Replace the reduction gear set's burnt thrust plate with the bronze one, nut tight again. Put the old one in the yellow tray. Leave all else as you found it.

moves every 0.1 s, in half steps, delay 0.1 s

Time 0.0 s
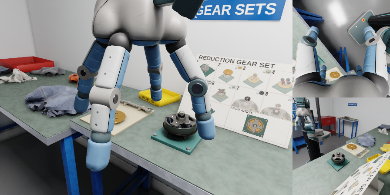C520 R500526306500600500406500535160t500407658i593500658m500593658r407500658e438480275

hold
R500494500
R500480500e500482500
R500464500e500464500
R500454500e500454500
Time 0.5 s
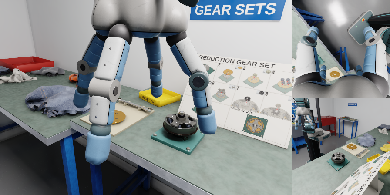C520 R500523306500600500406500535160t500407658i593500658m500593658r407500658e438479275

R500456500e500456500
R500464500e498458499
R500480500e498472499
hold
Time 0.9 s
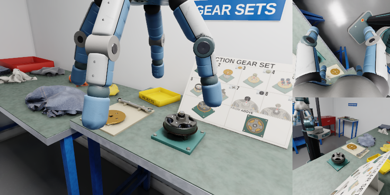C520 R500515306500600500406500535160t500407658i593500658m500593658r407500658e438469275

hold
hold
hold
hold
B500500498
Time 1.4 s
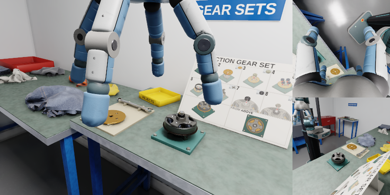C520 R500515306500600500406500535160t500407658i593500658m500593658r407500658e438468275

B500500491
B500500478
B500500463
R501500498 B500500450
